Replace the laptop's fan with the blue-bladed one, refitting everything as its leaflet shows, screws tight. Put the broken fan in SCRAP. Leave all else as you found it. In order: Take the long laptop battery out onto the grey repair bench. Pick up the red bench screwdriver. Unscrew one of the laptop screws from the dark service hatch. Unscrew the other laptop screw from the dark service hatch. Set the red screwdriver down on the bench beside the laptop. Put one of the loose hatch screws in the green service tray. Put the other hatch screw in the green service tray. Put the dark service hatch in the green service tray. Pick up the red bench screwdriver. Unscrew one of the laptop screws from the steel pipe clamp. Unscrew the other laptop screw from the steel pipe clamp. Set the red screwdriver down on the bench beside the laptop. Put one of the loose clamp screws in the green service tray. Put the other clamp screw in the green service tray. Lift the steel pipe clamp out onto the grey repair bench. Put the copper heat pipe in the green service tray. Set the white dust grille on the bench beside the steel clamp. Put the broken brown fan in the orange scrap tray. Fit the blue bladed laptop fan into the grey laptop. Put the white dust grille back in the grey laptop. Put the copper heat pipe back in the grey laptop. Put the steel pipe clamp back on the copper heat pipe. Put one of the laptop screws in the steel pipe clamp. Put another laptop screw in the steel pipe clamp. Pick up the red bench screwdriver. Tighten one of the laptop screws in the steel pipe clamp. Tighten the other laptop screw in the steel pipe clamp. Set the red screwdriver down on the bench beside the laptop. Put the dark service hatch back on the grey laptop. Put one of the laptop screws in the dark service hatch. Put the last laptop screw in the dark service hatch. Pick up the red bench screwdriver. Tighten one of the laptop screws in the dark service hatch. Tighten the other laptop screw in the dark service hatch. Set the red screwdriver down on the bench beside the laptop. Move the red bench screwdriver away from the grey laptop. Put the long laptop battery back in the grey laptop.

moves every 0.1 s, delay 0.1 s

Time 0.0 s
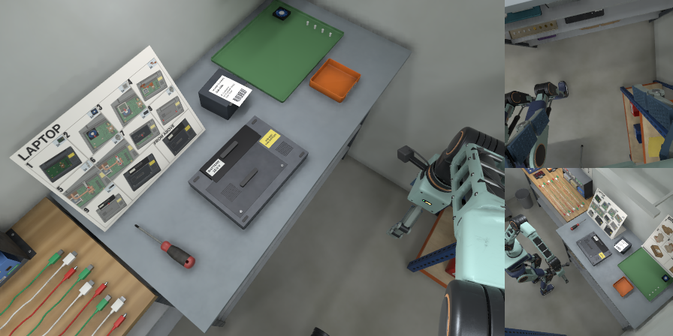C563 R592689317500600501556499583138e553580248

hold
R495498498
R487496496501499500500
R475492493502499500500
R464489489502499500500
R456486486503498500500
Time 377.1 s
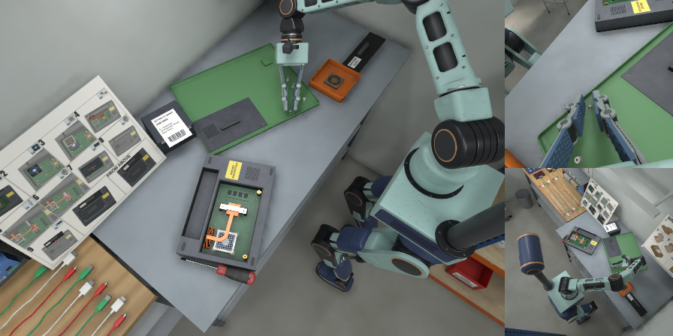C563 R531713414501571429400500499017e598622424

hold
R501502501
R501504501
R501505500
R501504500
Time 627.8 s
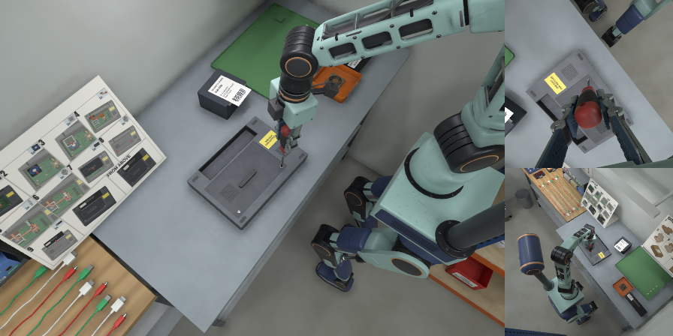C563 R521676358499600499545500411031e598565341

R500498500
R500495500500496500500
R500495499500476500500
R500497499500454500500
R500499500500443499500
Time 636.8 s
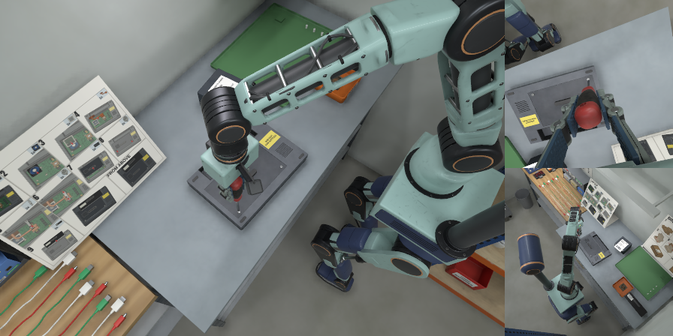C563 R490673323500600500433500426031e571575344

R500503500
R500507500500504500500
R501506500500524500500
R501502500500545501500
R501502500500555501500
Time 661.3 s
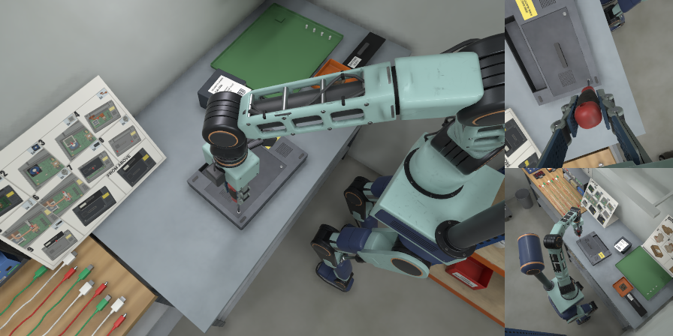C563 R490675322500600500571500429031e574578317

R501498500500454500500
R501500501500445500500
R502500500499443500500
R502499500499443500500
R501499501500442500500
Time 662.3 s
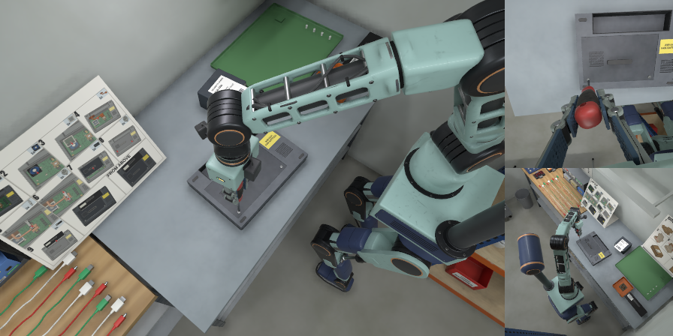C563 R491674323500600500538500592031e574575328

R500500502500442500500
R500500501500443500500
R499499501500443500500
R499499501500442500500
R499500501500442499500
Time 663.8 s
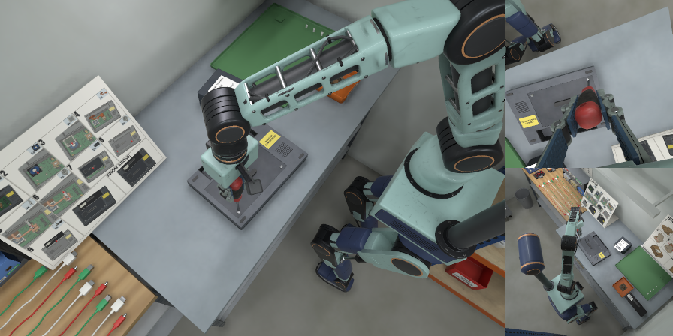C563 R490674323500600500433500426031e571575342

R501500500
R501504500
R501506499500505500500
R501505500500524500500
R501502500500544500500
R501501500500555500500e503499488
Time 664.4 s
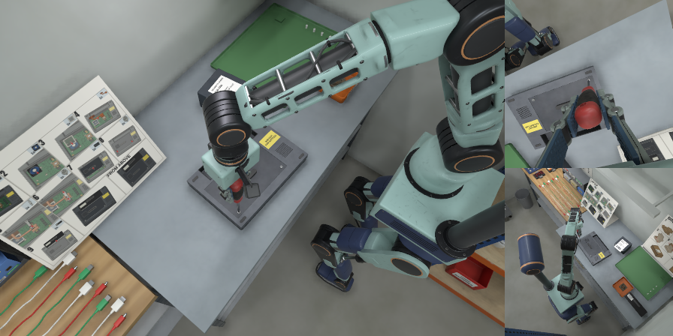C563 R490676323500600500422500437031e571575341

R501501500500557500500
R501501499500558500500
R501501499500558500500
R501501499500557500500
R501501499500557500500
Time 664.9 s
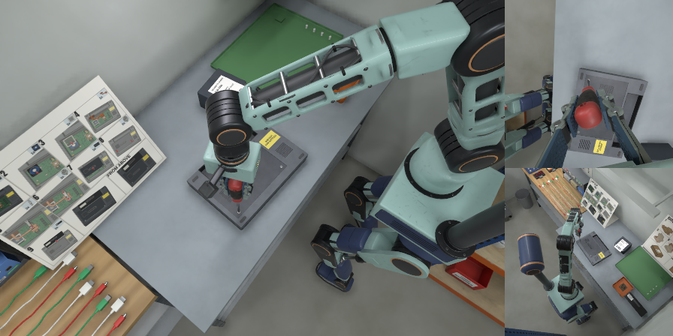C563 R491676324500600500407500537031e572575336

R501501499500558500500
R501501499500558500500
R501501499500558500500
R500501498500558500500e502501487
R500501498500558500500
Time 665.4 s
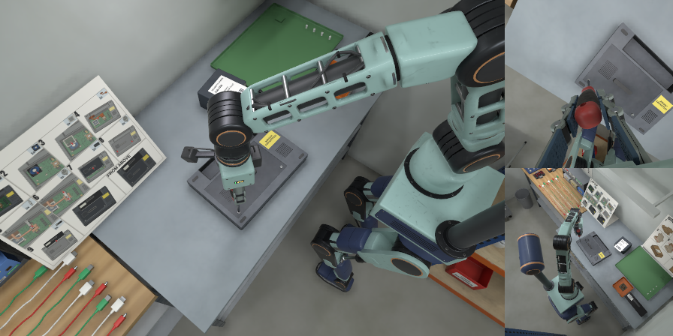C563 R492676323500600500489500599031e573575331

R500501498500558500500
R499501499500558501500
R499501499500558500500
R499501499500558500500
R499501500500558500500
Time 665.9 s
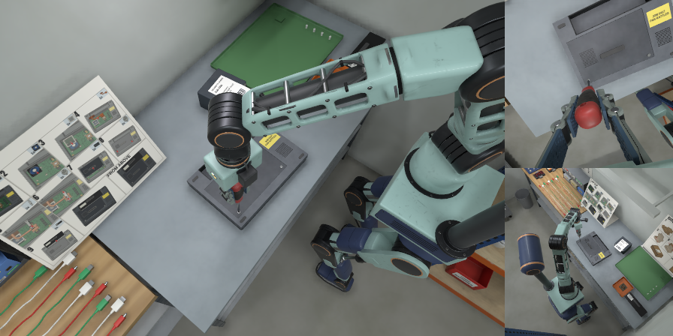C563 R491676323500600500582500557031e574576325

R499501500500559501500e500503486
R499501500500555500500
R499501499501542500500
R500501500500528500500
R500500501499487500500
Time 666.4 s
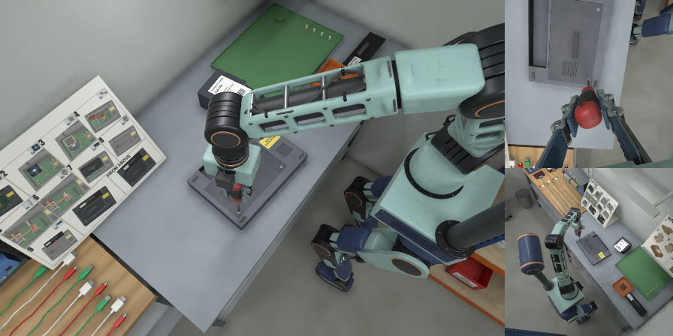C563 R491676322500600500593500463031e574577319

hold
hold
hold
hold
R500499500
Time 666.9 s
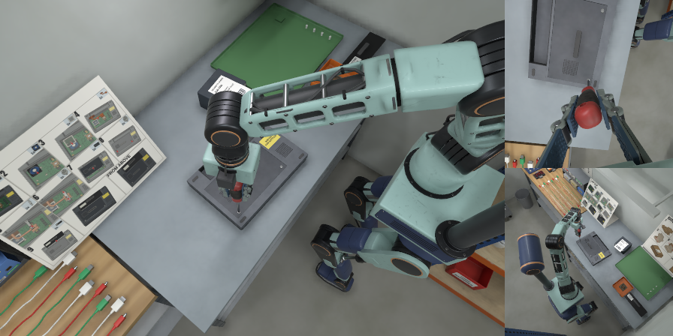C563 R491676323500600500597500474031e574577320

R500497500
R500496500
R500500500
hold
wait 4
R500499500500502500500
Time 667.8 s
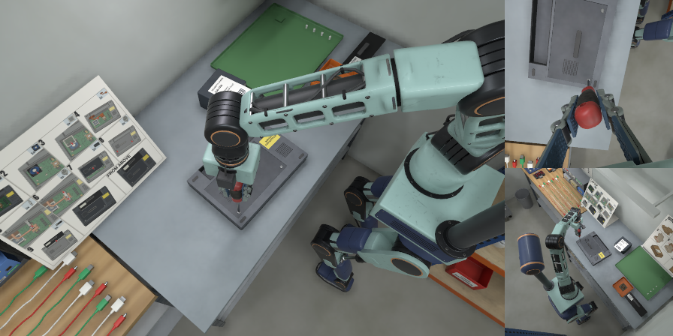C563 R491676323500600499597500474031e574577320

R500499500500503500500
R500499500500498500500
R500499500500494500500
R500499500500498500500
R500500500500504500500
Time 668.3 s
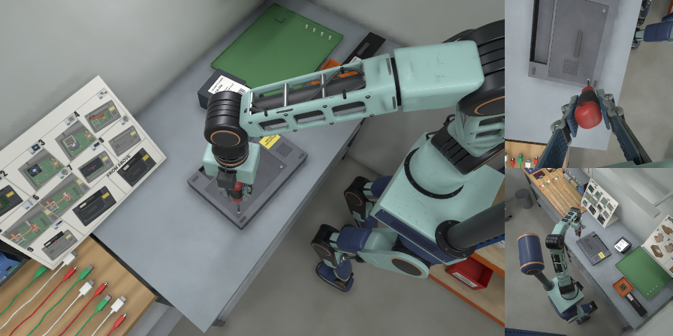C563 R491675323500600500597500477031e574577320

R500500500500503500500
R500500500500500500500
R500500500500499500500
hold
hold
R500499500
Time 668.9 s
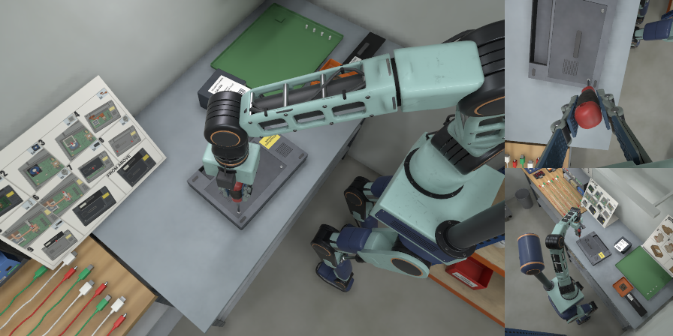C563 R491675323500600500597500474031e574577320

R500497500
R500496500
R500496500
R500497500
hold
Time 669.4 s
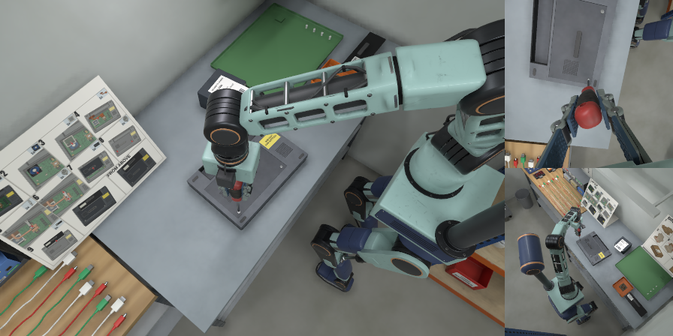C563 R491674323500600500597500474031e574577320

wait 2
R500499499
R500498499501498500500
R500494499501491500500
R500490499500483500500
R500491500500471500500
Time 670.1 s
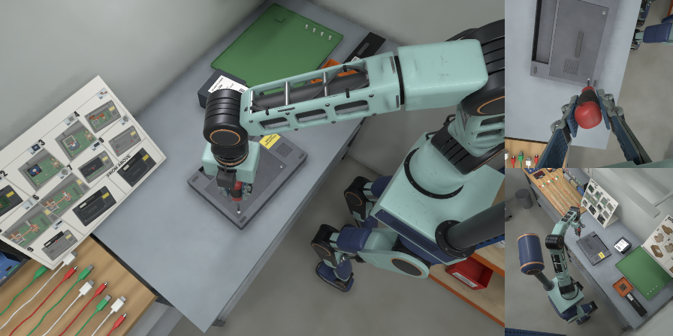C563 R491673322500600500598500480031e575576321

R500495500501459499500
R500498499503454497500
R500499499504453495500
R500500499504453494500
R499500498504454493500
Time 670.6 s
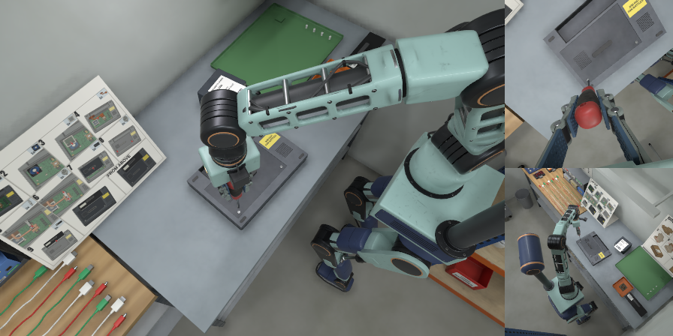C563 R491670322502600505586495551031e574576324

R499499498504453492500
R499499498503452490500
R500500499503454489500e490508496
R499500499503454488500
R500500497502454487500
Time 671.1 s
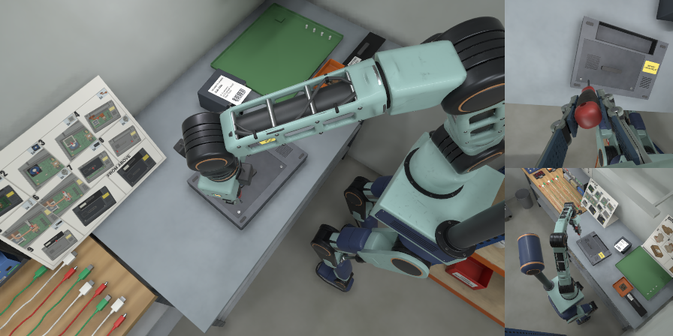C563 R490670321509598517513482597031e568580323

R499501498502454485500
R499503498503454484500
R499504497504455483500
R499505497505456483500
R498507497506456482500
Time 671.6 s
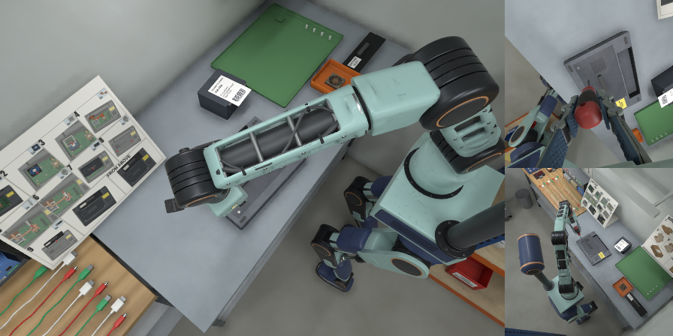C563 R490671320515593533430486570031e562585321

R498508496507456481500
R498510496510456481500
R498513496513456483500e502506480
R497515495515457486500
R496517494519457490500
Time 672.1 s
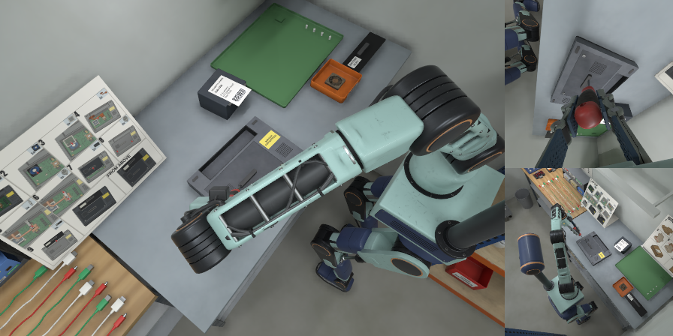C563 R489676318507581558401512496031e558590314

R496520493521458495500
R496523490523458500500
R497526487523460507500
R500532480520466518500
R504536473514473529500
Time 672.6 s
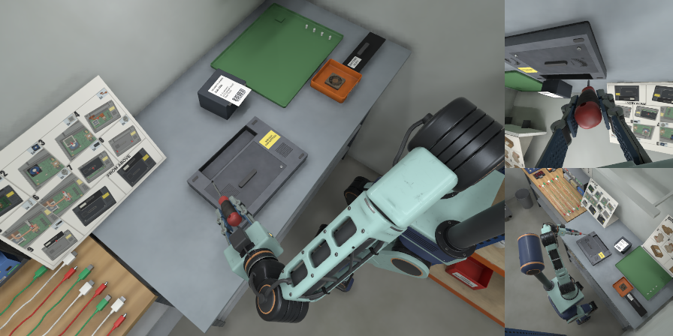C563 R486688314457551574431534436031e566591301

R507540469504484534500
R508542470495493534500
R506541480494497524500
R504538490496498514500
R501525497
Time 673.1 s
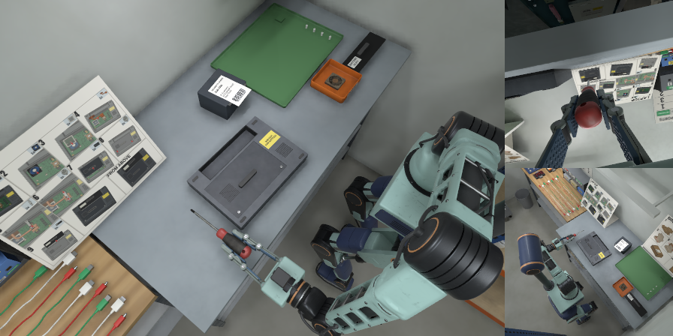C563 R489709299422509562438505422031e569620273

R500515500499499501500
hold
R501501501
hold
R500500500
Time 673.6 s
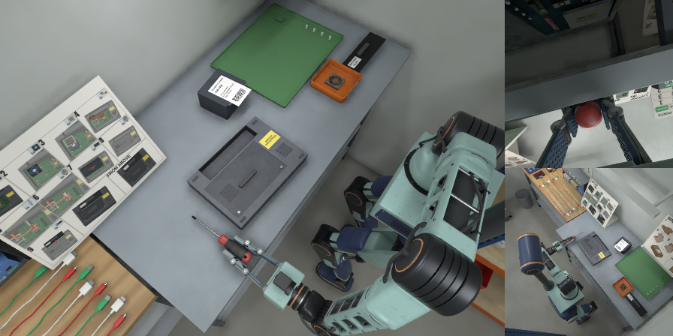C563 R490717299421507561439501421031e568628270

hold
hold
R500500500499500501500
R500502499
R500504499
R500506500
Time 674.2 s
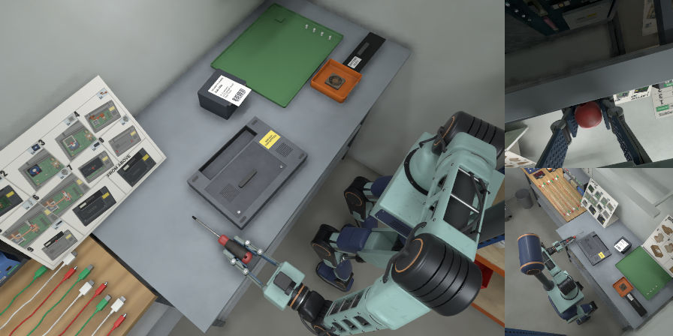C563 R490717299421507561439499421031e568629270

R500506500
R500506500
R500500500
hold
hold
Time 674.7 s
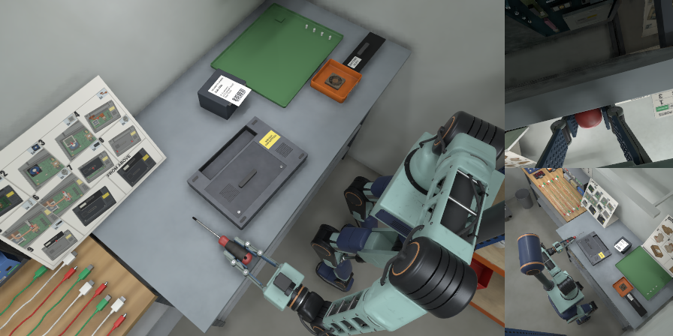C563 R490719299421506561439499421031e568631269

hold
hold
hold
R500500500500500500521
hold
hold
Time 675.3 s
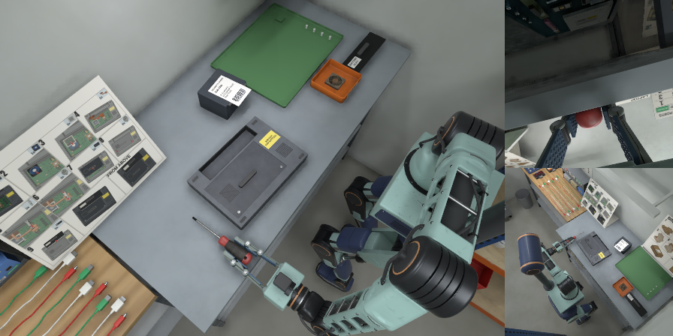C563 R490719299421507561439499421037e568630269

hold
hold
R499493500500501499500
R499484501
R499471505496506500500
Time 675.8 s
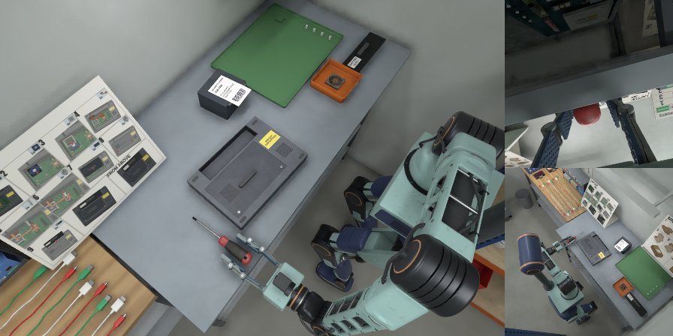C563 R489717298421507561439500421053e568629270

R499461509491512500500
R496458516484522500500
R495462524478531501497
R494468524471533503500
R496475519465529505500
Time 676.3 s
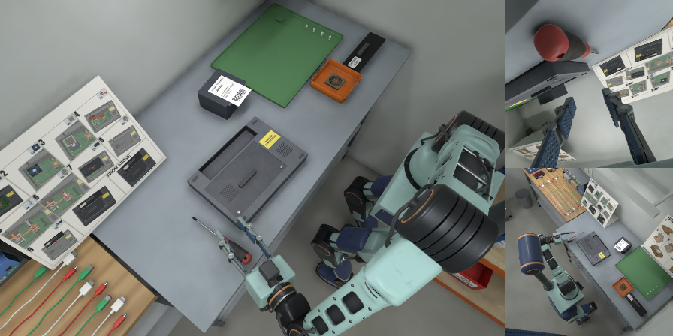C563 R488697307448527581415481451049e565610282

R498480508460518504500
R501486497456506503500
R505490488454503502500
R506493483454507501500
R504495483459517500500
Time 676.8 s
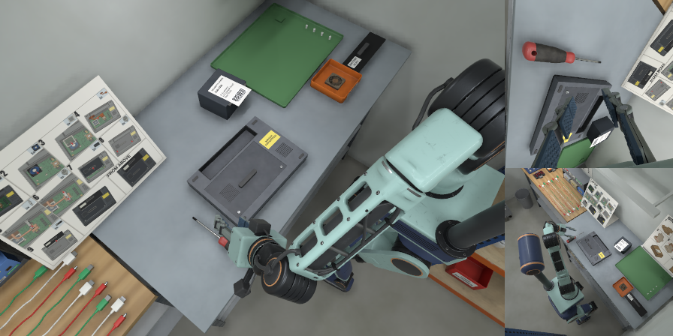C563 R488689306463580548409458500049e570583310

R504497487466529499500
R503499489472537498500
R503501492478541497500
R503502494482544497500
R502502495485545497500
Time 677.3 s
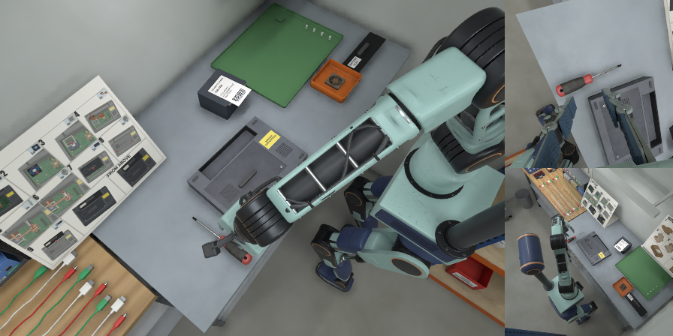C563 R490687300481597515434476571049e572577325

R502503496487545496500
R502505496489545496500
R502509496491546495500
R502512496492546495500
R501523498495544496500
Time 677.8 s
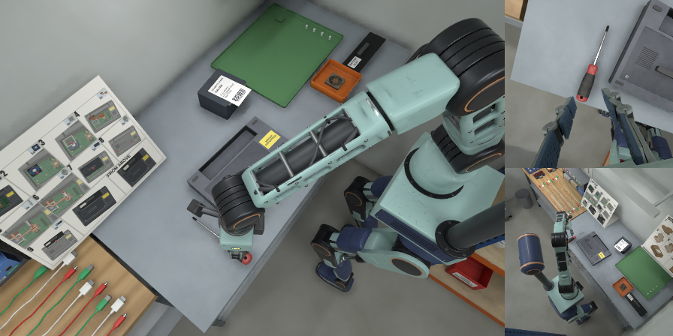C563 R491690298496600503513497599049e567580324

R500534499497539498500
R500533499499528500500
R500524500500515500500
R501512500500506500500
R500505500
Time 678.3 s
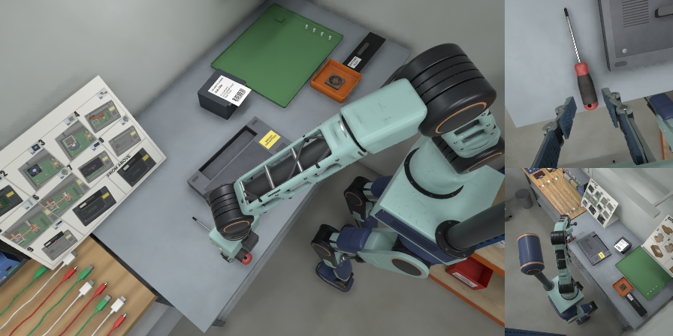C563 R491704297500600500561500579049e561586320

R500500500
hold
R500500500
R500506499
R500514497500501501500
R500520497
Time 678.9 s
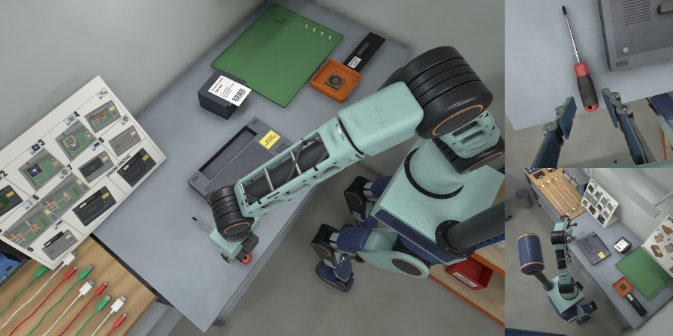C563 R491706297500600500561500579049e561586319

R500523499500500500500
R500521500
R500517500
R500509500
hold
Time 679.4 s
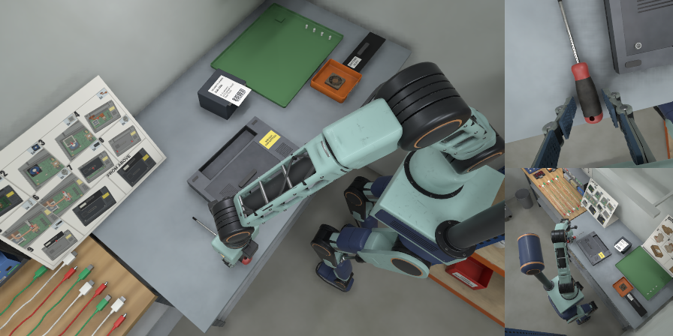C563 R491717296500600500562500579049e556591317

hold
R500499500500500500460
R500500500500500500460
R500500500500500500460
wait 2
R500500500500500500460
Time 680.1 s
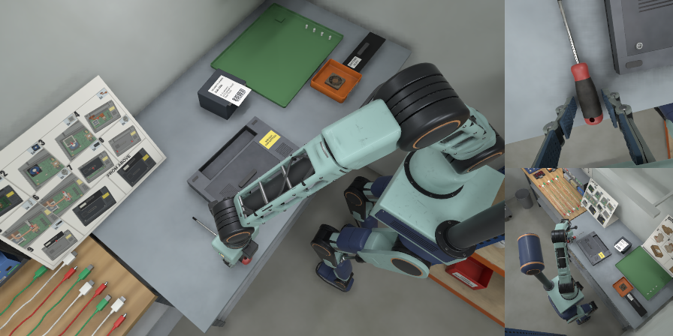C563 R491717297500600500562500579044e556591317

R500500500500500500462
hold
hold
hold
hold
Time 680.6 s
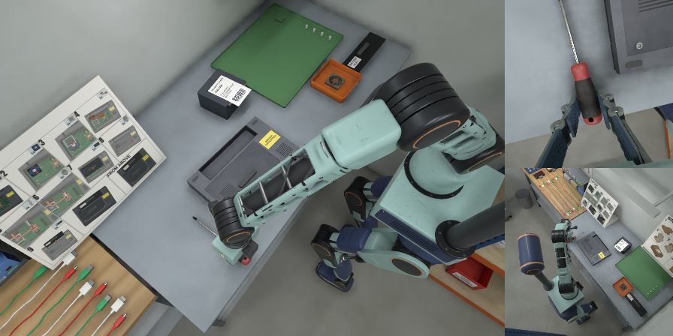C563 R491717297500600500562500579032e556591317

hold
R500490500
R498479500
R486472499500499500500
R471473498500498500500
R458484497500498500500
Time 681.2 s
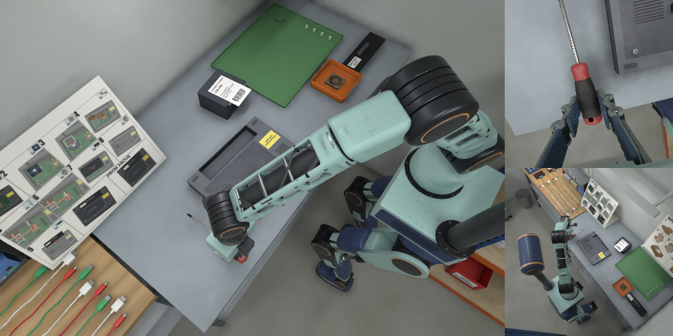C563 R487708296500600500561500579032e558589318

R450494496500497500500
R446500496500497500500
R448504495500497501500
R456513496500497502500
R465521497
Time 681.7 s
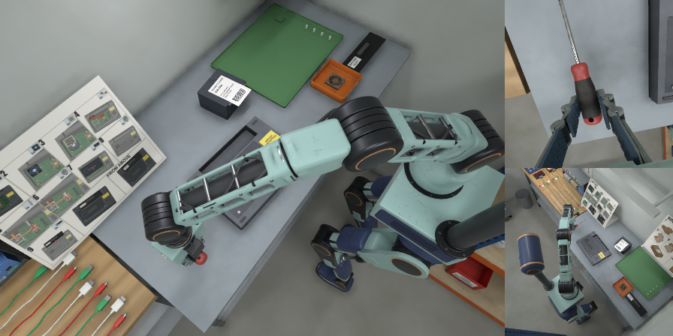C563 R461706294501600500557499582032e543608317

R480523498
R493519499
R499510500
R500502500500499501500
hold
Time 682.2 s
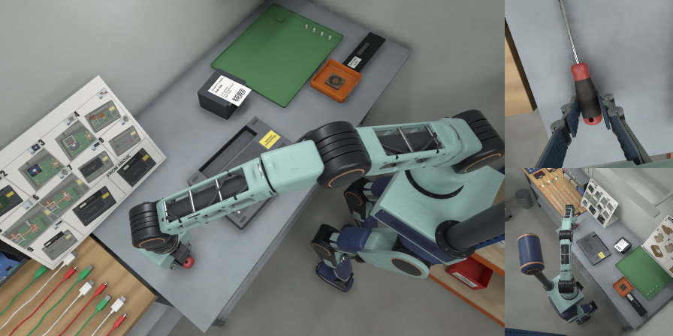C563 R454716294500600500556500583032e536623317

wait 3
R500500500
R500502500
R500503500
R500504500
R500504500
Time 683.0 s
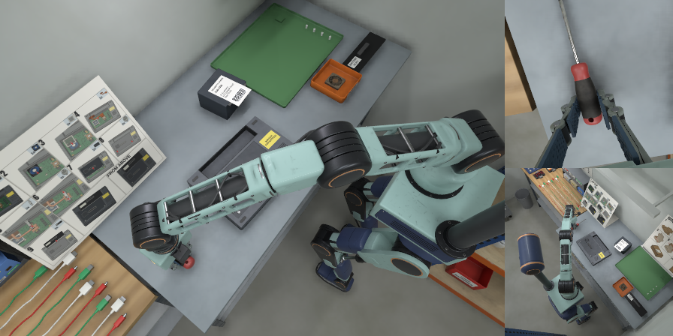C563 R454716294500600500555500583032e536623317

R500504500
R500500500
hold
hold
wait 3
R500500500500500500516
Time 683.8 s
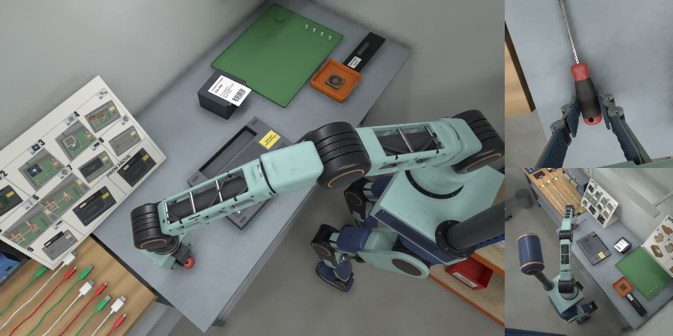C563 R454717294500600500555500583032e536623316

hold
hold
hold
hold
R500493500
